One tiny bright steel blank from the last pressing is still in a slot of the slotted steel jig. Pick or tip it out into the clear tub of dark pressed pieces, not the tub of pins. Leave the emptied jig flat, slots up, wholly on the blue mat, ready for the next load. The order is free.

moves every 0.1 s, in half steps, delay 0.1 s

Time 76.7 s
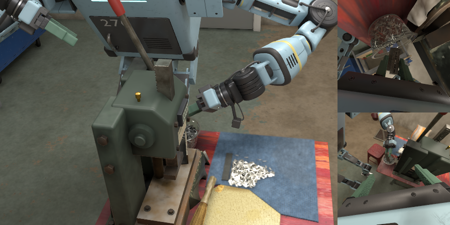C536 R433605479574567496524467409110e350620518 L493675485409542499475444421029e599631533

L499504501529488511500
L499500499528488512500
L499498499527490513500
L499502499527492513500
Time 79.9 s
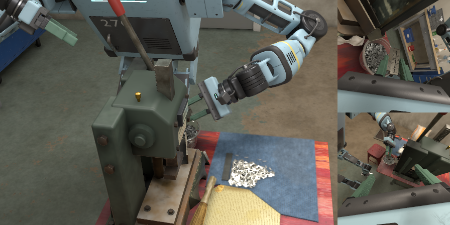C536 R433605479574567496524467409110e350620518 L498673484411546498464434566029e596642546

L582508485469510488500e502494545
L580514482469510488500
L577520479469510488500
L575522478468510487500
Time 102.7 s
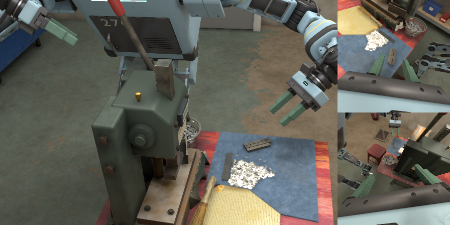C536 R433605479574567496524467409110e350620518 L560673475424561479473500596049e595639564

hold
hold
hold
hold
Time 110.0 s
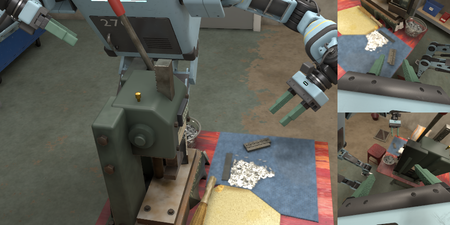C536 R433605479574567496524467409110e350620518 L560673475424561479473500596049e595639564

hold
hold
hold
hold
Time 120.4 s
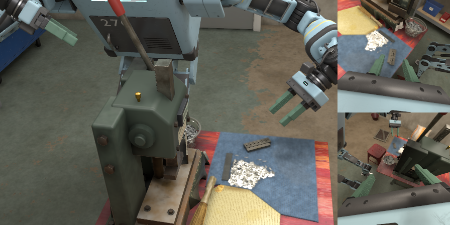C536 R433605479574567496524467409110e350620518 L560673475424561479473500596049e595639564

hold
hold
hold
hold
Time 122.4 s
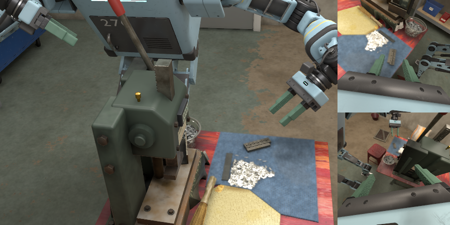C536 R433605479574567496524467409110e350620518 L560673475424561479473500596049e595639564

hold
hold
hold
hold
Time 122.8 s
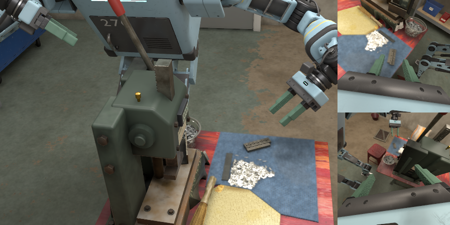C536 R433605479574567496524467409110e350620518 L560673475424561479473500596049e595639564

hold
hold
hold
hold
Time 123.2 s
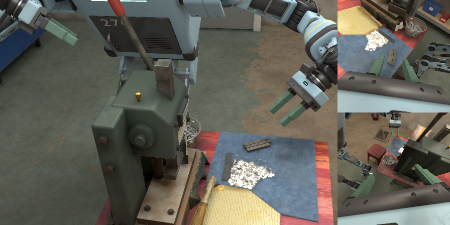C536 R433605479574567496524467409110e350620518 L560673475424561479473500596049e595639564

hold
hold
hold
hold
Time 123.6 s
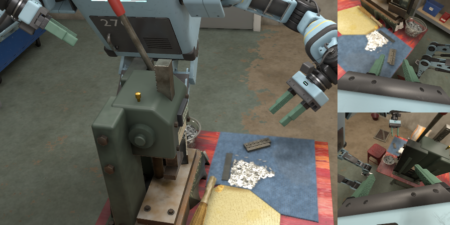C536 R433605479574567496524467409110e350620518 L560673475424561479473500596049e595639564

hold
hold
hold
hold
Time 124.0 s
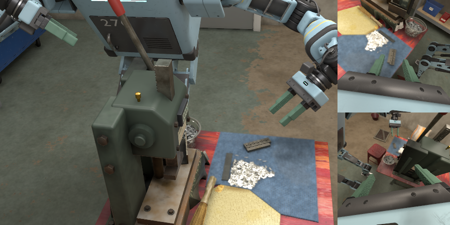C536 R433605479574567496524467409110e350620518 L560673475424561479473500596049e595639564

hold
hold
hold
hold
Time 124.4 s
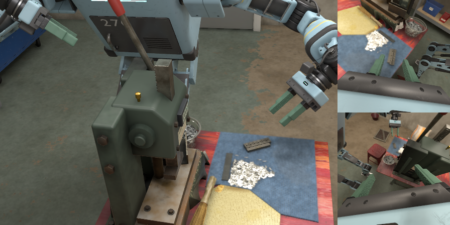C536 R433605479574567496524467409110e350620518 L560673475424561479473500596049e595639564

hold
hold
hold
hold
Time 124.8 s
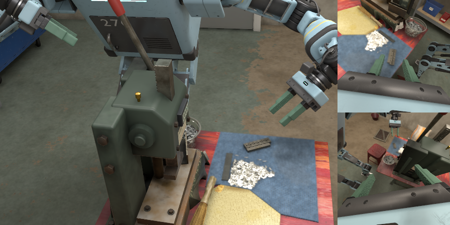C536 R433605479574567496524467409110e350620518 L560673475424561479473500596049e595639564

hold
hold
hold
hold
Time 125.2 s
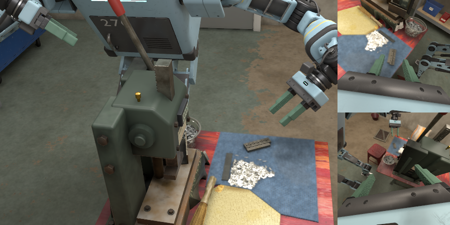C536 R433605479574567496524467409110e350620518 L560673475424561479473500596049e595639564

hold
hold
hold
hold
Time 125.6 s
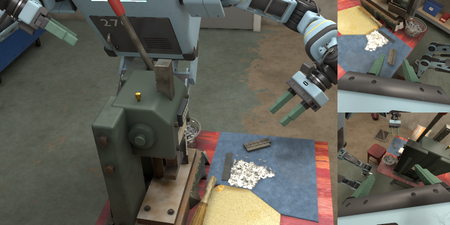C536 R433605479574567496524467409110e350620518 L560673475424561479473500596049e595639564

hold
hold
hold
hold
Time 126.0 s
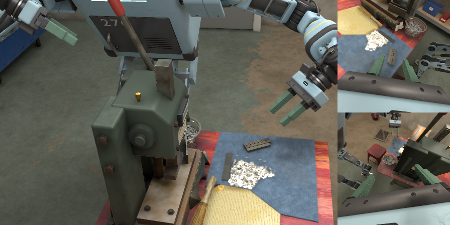C536 R433605479574567496524467409110e350620518 L560673475424561479473500596049e595639564

hold
hold
hold
hold
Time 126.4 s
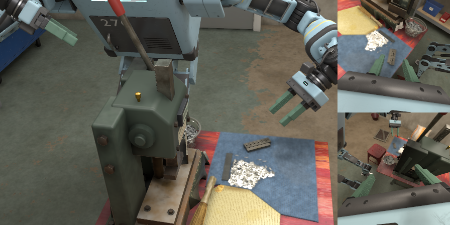C536 R433605479574567496524467409110e350620518 L560673475424561479473500596049e595639564

hold
hold
hold
hold
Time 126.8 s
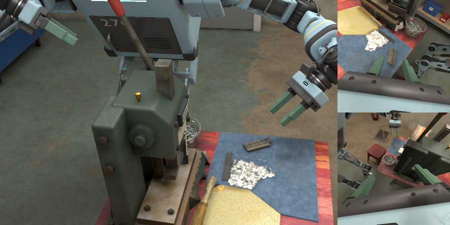C536 R433605479574567496524467409110e350620518 L560673475424561479473500596049e595639564

hold
hold
hold
hold
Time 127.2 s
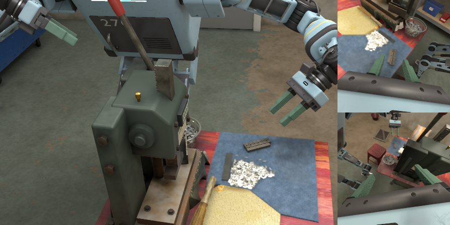C536 R433605479574567496524467409110e350620518 L560673475424561479473500596049e595639564

hold
hold
hold
hold
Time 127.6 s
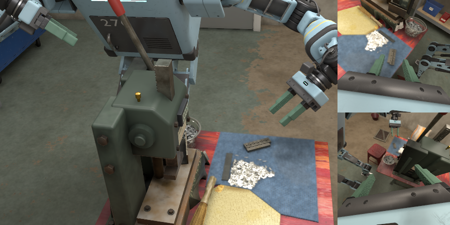C536 R433605479574567496524467409110e350620518 L560673475424561479473500596049e595639564

hold
hold
hold
hold
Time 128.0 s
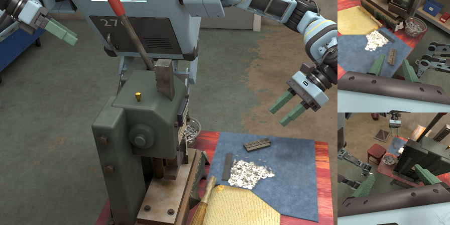C536 R433605479574567496524467409110e350620518 L560673475424561479473500596049e595639564

hold
hold
hold
hold
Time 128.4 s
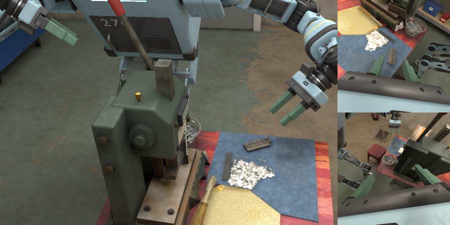C536 R433605479574567496524467409110e350620518 L560673475424561479473500596049e595639564

hold
hold
hold
hold
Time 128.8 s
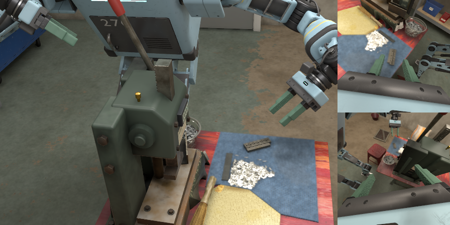C536 R433605479574567496524467409110e350620518 L560673475424561479473500596049e595639564

hold
hold
hold
hold
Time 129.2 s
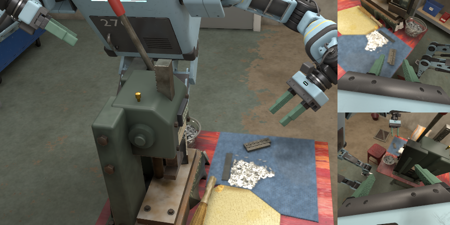C536 R433605479574567496524467409110e350620518 L560673475424561479473500596049e595639564

hold
hold
hold
hold
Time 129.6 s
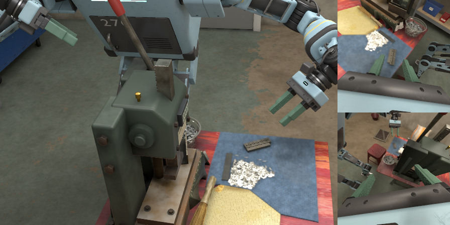C536 R433605479574567496524467409110e350620518 L560673475424561479473500596049e595639564

hold
hold
hold
hold
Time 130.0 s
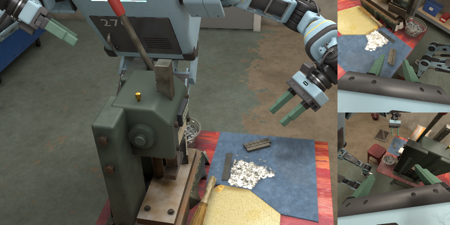C536 R433605479574567496524467409110e350620518 L560673475424561479473500596049e595639564

hold
hold
hold
hold
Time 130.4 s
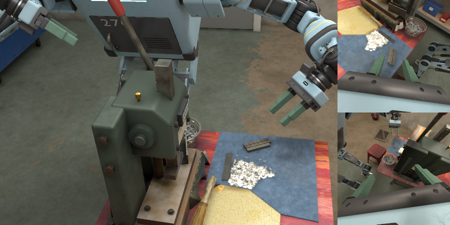C536 R433605479574567496524467409110e350620518 L560673475424561479473500596049e595639564

hold
hold
hold
hold
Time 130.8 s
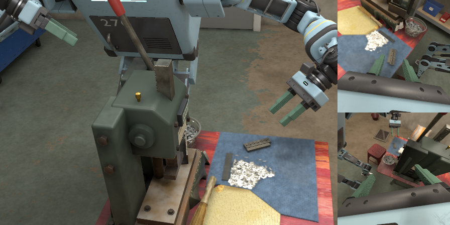C536 R433605479574567496524467409110e350620518 L560673475424561479473500596049e595639564

hold
hold
hold
hold
